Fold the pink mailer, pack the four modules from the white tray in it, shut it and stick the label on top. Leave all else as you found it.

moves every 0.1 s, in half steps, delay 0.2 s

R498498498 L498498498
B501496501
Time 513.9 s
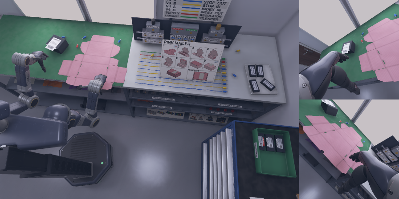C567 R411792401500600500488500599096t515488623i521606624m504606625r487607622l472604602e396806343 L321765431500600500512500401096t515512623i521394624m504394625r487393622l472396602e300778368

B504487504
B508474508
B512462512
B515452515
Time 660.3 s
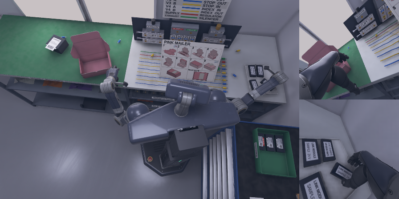C567 R719808416500600500577500563057t515511624i521583626m504583625r488583622l473585609e643794361 L439786415501596527498527404096t514512623i521394624m504394625r488393622l472397603e447814348

R498514498
R496526500e494510492
R496530500
R498528498500498500500
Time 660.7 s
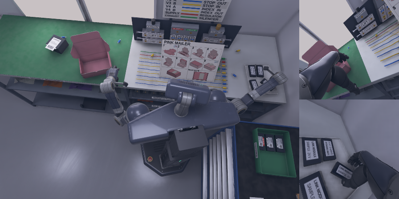C567 R719810416500600500577500563057t515511624i521583626m504583625r488583622l473585609e643794361 L439786415501596527498527404096t514512623i521394624m504394625r488393622l472397603e447814348

R498522498
R498516498
hold
hold
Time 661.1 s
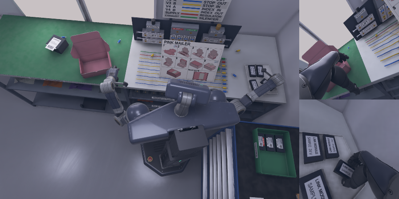C567 R719816416500600500577500564057t515511624i521583626m504583625r488583622l473585609e641796360 L439786415501596527498527404096t514512623i521394624m504394625r488393622l472397603e447814348

hold
Rt500509500i500492500m500492500r500492500l500492500
Rt500504500i500498500m500499500r500494500l500494500
Rt501517498i500492499m500496499r500495500l500495500
Rt500504500i500495500m500495500r500496500l500497500
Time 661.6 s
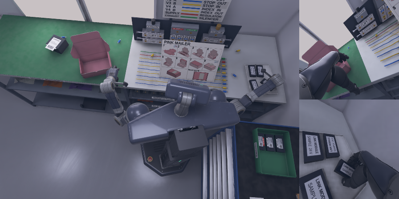C567 R719817416500600500577500564050t515514624i521580626m504579625r488580622l473581610e641797360 L439786415501596527498527404096t514512623i521394624m504394625r488393622l472397603e447814348

Rt500503500m500495500r500495500l500496500
Rt500502500i500498500m500500501r500499500
Rt501521495i500492498m500499499r500498500
Rt503536489i500485497m500495498r500497499
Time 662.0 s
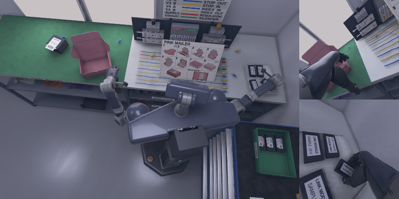C567 R719817416500600500577500564043t515518625i521576626m504576625r488575622l473576609e641797360 L439786415501596527498527404096t514512623i521394624m504394625r488393622l472397603e447814348

Rt504540485i500480495m500490497r500495499
Rt503537486i500478495m500489497
Rt502538486i499476495m500487497l500498500
Rt502536487
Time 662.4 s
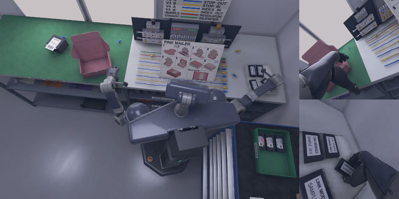C567 R719817416500600500577500564040t517523624i521578625m504577625r487576622l473575609e641797360 L439786415501596527498527404096t514512623i521394624m504394625r488393622l472397603e447814348

Rt501533488i499478495m501489497
Rt501529490i500482496m501491498r501496499
Rt500525492i501484497m501492498
Rt499523494i501486498m500493499r501497500
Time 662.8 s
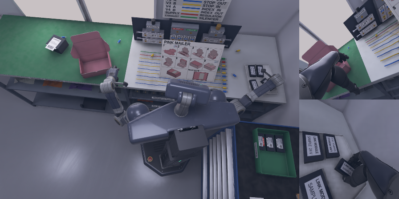C567 R719817416500600500577500564040t517522624i520577625m504577625r487576622l473574609e641797360 L439786415501596527498527404096t514512623i521394624m504394625r488393622l472397603e447814348

Rt499521495i500487498m500494499r500498500
Rt499521495
Rt499520495i500488498
hold
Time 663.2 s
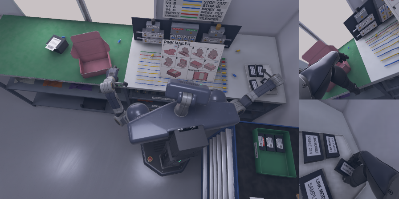C567 R719817416500600500577500564041t516521624i521577626m504577625r488576622l473574609e641797360 L439786415501596527498527404096t514512623i521394624m504394625r488393622l472397603e447814348

Rt500524493i500486497m500493498r500497499
Rt501527492i499484497m500492498r500496499
R498492498t501529491i499483497
R496472496t501530491m501491498
R494448494
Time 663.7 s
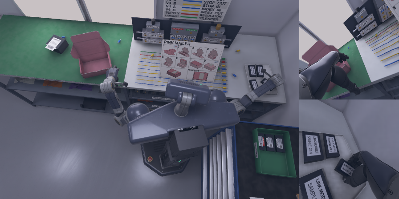C567 R719817416500600500577500564040t515521624i521577625m504577625r487576622l473574609e641797360 L439786415501596527498527404096t514512623i521394624m504394625r488393622l472397603e447814348

R486430490t501529491
R476422486500504498500
R464434481502524494500t501527492i500484497m500492498
R454450477504544490500t501526492i500485497m500493498
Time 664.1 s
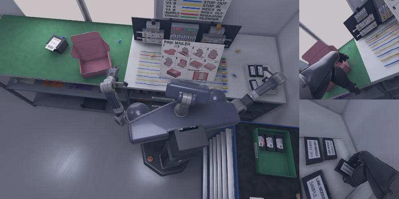C567 R717808415500600500577500564040t515521624i520577626m504577625r487576622l473574609e643795360 L439786415501596527498527404096t514512623i521394624m504394625r488393622l472397603e447814348

R446466475506554488500t501525493r501497500
R444474475506558486500e468536501
R444478475506558486500e470530503
R448480475506554486500e474522509
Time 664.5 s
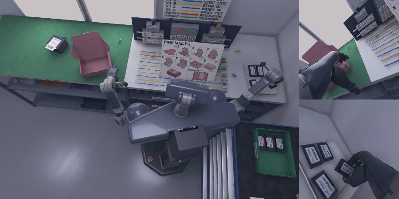C567 R708796411507600502591493541040t515521624i521577625m504577625r487576622l473574609e639799360 L439786415501596527498527404096t514512623i521394624m504394625r488393622l472397603e447814348

R466488485502534492500
R486496494500512498500
hold
hold
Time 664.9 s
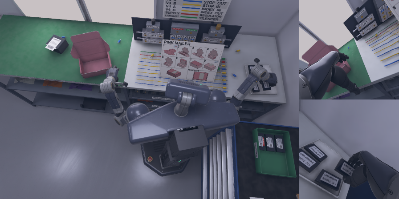C567 R698792407518598501598482506040t515521624i521577625m504577625r488576622l473574609e634804361 L439787415501596527498527404096t514512623i521394624m504394625r488393622l472397603e447814348

hold
hold
B501504500
R500498498 B502512499
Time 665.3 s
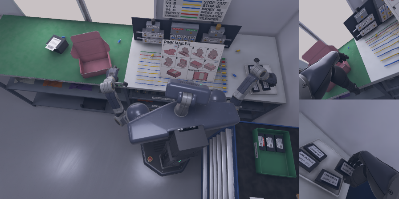C567 R698793407517598501598483505040t515521624i521577625m504577625r488576622l473574609e634804361 L439786415501596527498527404096t514512623i521394624m504394625r488393622l472397603e447814348

B504520498
B505528498
B507536498
B508543497
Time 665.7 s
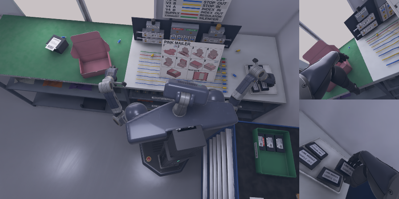C567 R695793406517599501598483505040t515521624i521577625m504577625r488576622l473574609e629804361 L436786416501596527498527404096t514512623i521394624m504394625r488393622l472397603e443814348

B509549496
B510554496
B512559495
B512563495
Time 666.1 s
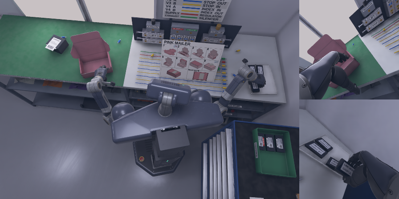C567 R676793405517598501598483504040t515521624i521577625m504577625r488576622l473574609e611804360 L418786416501596526497527404096t514512623i521394624m504394625r488393622l472397603e425814349

B513566495
B513568495
B513569495
B513569495
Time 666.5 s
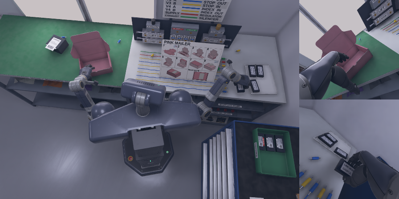C567 R650793403517598501598483502040t515521624i521577625m504577625r488576622l473574609e584804359 L391787418502596526496526404096t514512623i521394624m504394625r488393622l472397603e398814351

B513568495
B513566495
B512563495
B511559495
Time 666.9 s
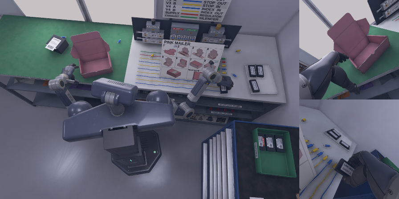C567 R621793401517598500598483501040t515521624i521577625m504577625r488576622l473574609e554804358 L362787421502596526494527404096t514512623i521394624m504394625r488393622l472397603e367814353

B510555496
B510549497
B508542497
B507535497
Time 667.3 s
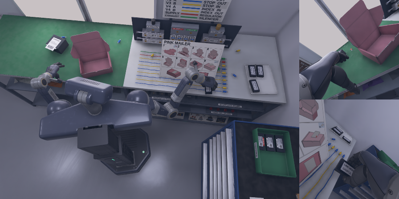C567 R595792400518598500598482499040t515521624i521577625m504577625r488576622l473574609e528804358 L337787423503596526493527404096t514512623i521394624m504394625r488393622l472397603e341814355

B505528498
B504520498
B502512499
hold
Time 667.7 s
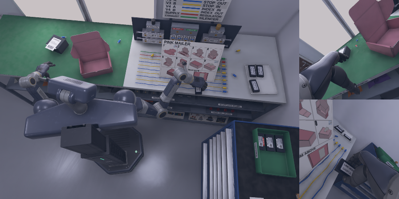C567 R579792400518598500598482499040t515521624i521577625m504577625r488576622l473574609e512804358 L321787425503596526492527404096t514512623i521394624m504394625r488393622l472397603e325814357

hold
hold
hold
hold
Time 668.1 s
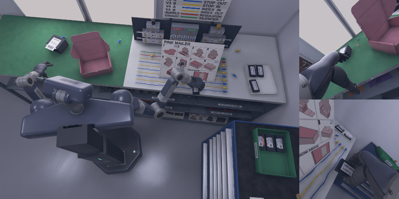C567 R576792399518598500598482498040t515521624i521577625m504577625r488576622l473574609e509804358 L319787425503596526492527404096t514512623i521394624m504394625r488393622l472397603e322814357

R454496519502490498500
R415498542502482494500t502525493m500494499r500496499
R397500550502478494500
R397498550502478494500
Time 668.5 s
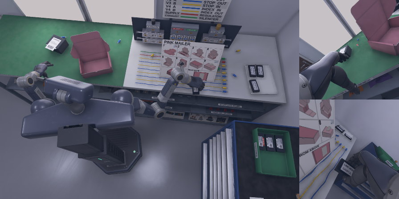C567 R574793401518598501598482501040t515521624i521577625m504577625r488576622l473574609e508805359 L319786425503596526492527404096t514512623i521394624m504394625r488393622l472397603e322814357

R399498550502478494500e474518509
R399500550502478496500e478514508
R401500548502478496500
R401498550500476496500
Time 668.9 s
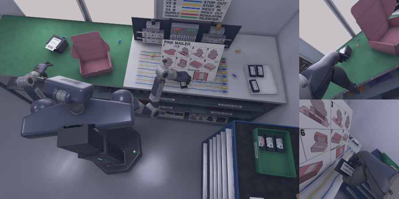C567 R552792413523597506596477517040t516521624i521577625m504577625r488576622l473574609e500811361 L319787425503596526492526404096t514512623i521394624m504394625r488393622l472397603e322814357

R399498550502476496500
R399500550502478494500
R401500550502478494500e486500524
R401498550502478496500e491496528
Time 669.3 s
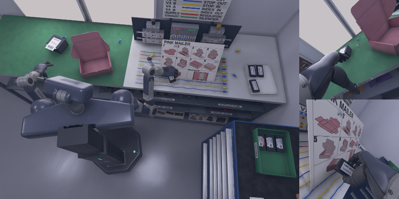C567 R530792425525596511590473533040t516521624i521577625m504577625r488576622l473574609e495813364 L319787425503596526492527404096t514512623i521394624m504394625r488393622l472397603e322814357

R403498548502478496500e491494534
R401500548502476496500e489494536
R399500544502476496500t500525493e487494538
R399498540502474496500e485492538
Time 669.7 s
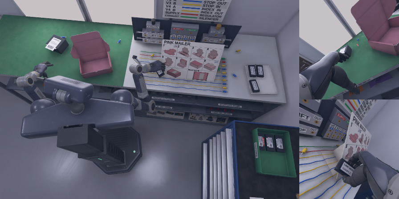C567 R509792436527595516582468547040t516521624i521577625m504577625r488576622l473574609e492813371 L319787425503596526492527404096t514512623i521394624m504394625r488393622l472397603e323814357

R397498536502468498500e485494532
R397498530502464500500e483496528
R394498526502462500500e483496526
R394498526502462500500e483494528
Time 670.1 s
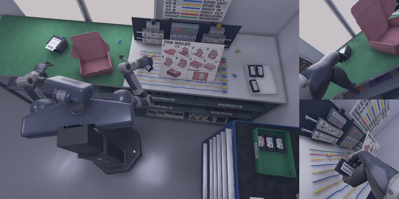C567 R486793446526594523570465562040t516521624i521577625m504577625r488576622l473574609e489811378 L319787425503596526492527404096t514512623i521394624m504394625r488393622l472397603e322814357

R394498526502462500500e481492530
R394498524502462500500e481492530
R394498520502462500500e481492530
R394498516502462500500e479490528
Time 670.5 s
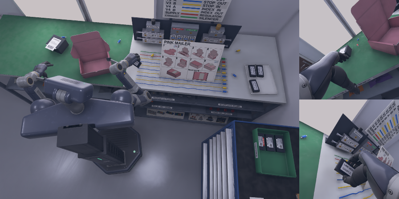C567 R463792453519593531550464579040t516521624i521577625m504577625r488576622l473574609e485810385 L319787425503596526492527404096t514512623i521394624m504394625r488393622l472397603e323814357

R396498504498462500500e477488530
R396498492494462500500e475486533
R396498482492460502500e471486533
R395500474490460502500e467486531
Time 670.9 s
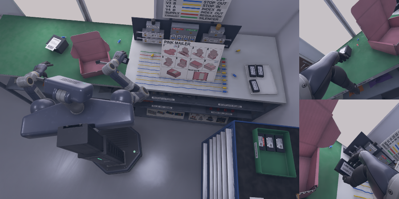C567 R439792456510593535525464590040t516521624i521577625m504577625r488576622l473574609e480807392 L319787425503596526492527404096t514512623i521394624m504394625r488393622l472397603e323814357

R397500474488462502500e465484531
R398502484486464502500e461478533
R398506504478468498500e449466545
R402512520468476495500e439454553
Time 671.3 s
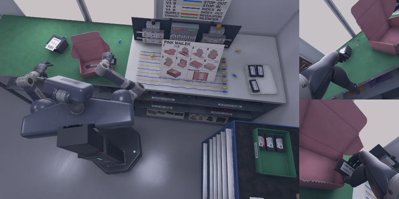C567 R416793452500596529498471596040t516521624i521577625m504577625r488576622l473574609e473804399 L319787425503596526492527404096t514512623i521394624m504394625r488393622l472397603e322814357

R417522528466482495500e443456543
R433532527470486497500
R458548519482492498500
R482560508
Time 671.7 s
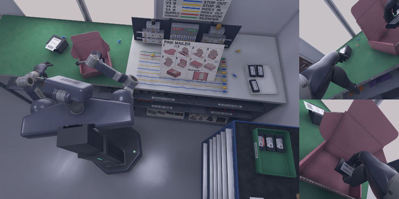C567 R395796455499600508479492597040t516521624i521577625m504577625r488576622l473574609e461795409 L318787425503596526492527404096t514512623i521394624m504394625r488393622l472397603e322814357

R496566502
R502560502502500502500
R504548500
R504534498
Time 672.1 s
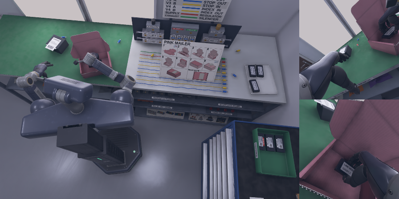C567 R388808457500600499475501597040t516521624i521577625m504577625r488576622l473574609e458797407 L318787425503596526492527404096t514512623i521394624m504394625r488393622l472397603e322814357

R502518498
hold
hold
hold
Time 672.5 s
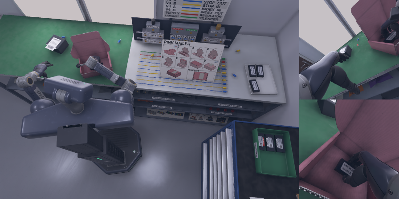C567 R388817457500600500475500597040t516521624i521577625m504577625r488576622l473574609e459802403 L318787425503596526492527404096t514512623i521394624m504394625r488393622l472397603e322814357

hold
hold
R506498500
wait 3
Rt499513497i500493499m500497500r500499500
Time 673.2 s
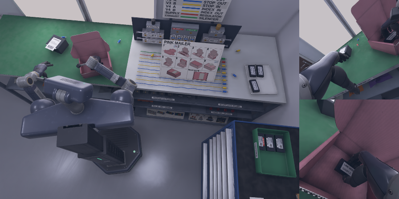C567 R389817457500600500475500597040t516521624i521577625m504577625r488576622l473574609e460802403 L318787425503596526492527404096t514512623i521394624m504394625r488393622l472397603e322814357

Rt500499500i500499500m500499500r500499500
Rt500498500i500501500m500501500r500501500l500502500
Rt500498500i500503500m500503500r500503500l500503500
Rt500498500i500504500m500505500r500505500l500505500
Rt500491500i500508500m500508500r500508500l500509500
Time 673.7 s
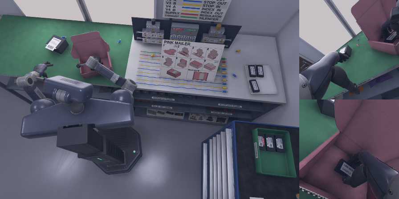C567 R389817457500600500475500597044t516518624i521578626m504578626r488577622l473574609e459802403 L318787425503596526492527404096t514512623i521394624m504394625r488393622l472397603e322814357

Ri500505500m500504500r500505500l500507500
Rt500494500i500502500l500506500
Ri500499500l500503500
hold
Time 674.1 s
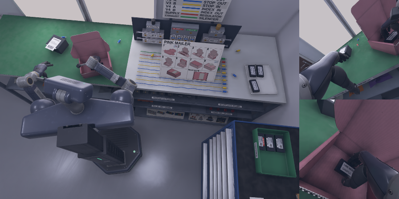C567 R389817457500600500475500597059t515511624i521585626m504584626r487584622l473583610e459802403 L318787425503596526492527404096t514512623i521394624m504394625r488393622l472397603e322814357

R502474498
R504430498e493464532
R514406492504502500500
R530410485508504502500
R552432477516508504500
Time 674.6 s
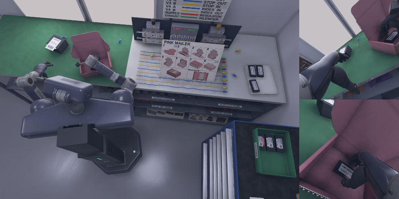C567 R389810457500600500475500597059t515510624i521584626m504584626r487584622l473586610e459798406 L318787425503596526492527404096t514512623i521394624m504394625r488393622l472397603e322814357

R577456468530514505500
R593474470534522505500e561540459
R602486482528528503500e559536455
R606494498520532500500e551530457
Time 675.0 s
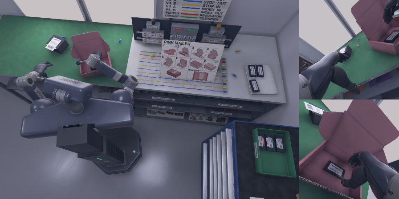C567 R399795453498599514481486597059t515510624i521584626m504584626r487584622l473586610e464798406 L318787425503596526492527404096t514512623i521394624m504394625r488393622l472397603e322814357

R608498514514536500500e541524463
R608500522512540500500e535518467
R608500522512540498500e531516467
R606500512508538498500e529514467
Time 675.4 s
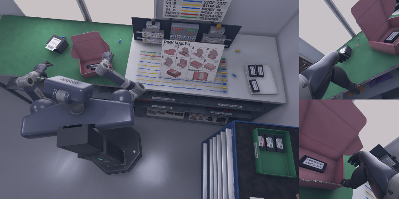C567 R422792453501595531504469595059t515510624i521584626m504584626r487584622l473586610e475805397 L319787425503596526492527404096t514512623i521394624m504394625r488393622l472397603e322814357

R608500500504538498500e525512469
R608500488502540500500e521510470
R608500478500540500500e521510470
R608500474498538500500
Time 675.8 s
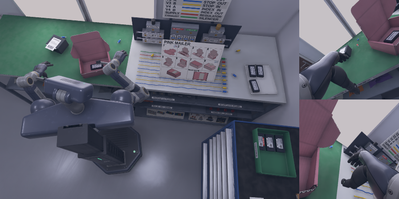C567 R446792456512593535531463588059t515510624i521584626m504584626r487584622l473586610e482808390 L319787425503596526492527404096t514512623i521394624m504394625r488393622l472397603e322814357

R607498472498538500500
R607498470498538500500
R607500470498538500500e521504474
R605500468498536500500e523502474
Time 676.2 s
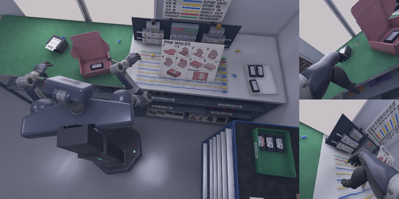C567 R469792451520593529555464575059t515510624i521584626m504584626r487584622l473586610e486811382 L319787425503596526492527404096t514512623i521394624m504394625r488393622l472397603e322814357

R605500466498534502500
R603500460498532502500
R601498454498528504500
R601498450498524504500
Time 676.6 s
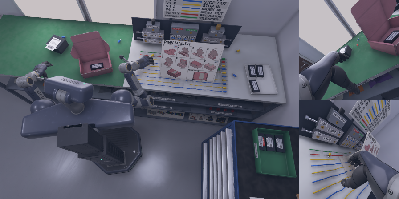C567 R493793444526594522574466558059t515510624i521584626m504584626r487584622l473586610e490812376 L319787425503596526492527404096t514512623i521394624m504394625r488393622l472397603e322814357

R599498448498522506500e517502466
R599498446498524506500e521498470
R601498446498524504500e519496474
R599500446496522504500
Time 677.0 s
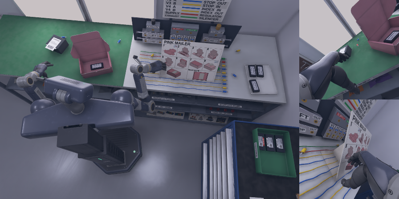C567 R515793433526595515585470543059t515510624i521584626m504584626r487584622l473586610e493813368 L319787425503596526492527404096t514512623i521394624m504394625r488393622l472397603e322814357

R599500446498522506500
R599498446498524506500
R599498446498524504500
R599498448498524504500e530484483
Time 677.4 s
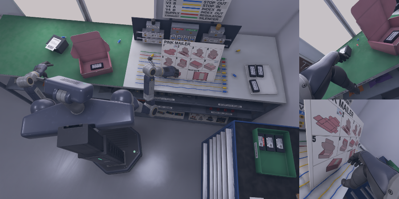C567 R536793422523597509593475528059t515510624i521584626m504584626r487584622l473586610e497812363 L319787425503596526492527404096t514512623i521394624m504394625r488393622l472397603e322814357

R599498446498524504500e534480485
R599498446498522504500e532478487
R599498446498522506500e532476491
R577498458500518504500e526478493
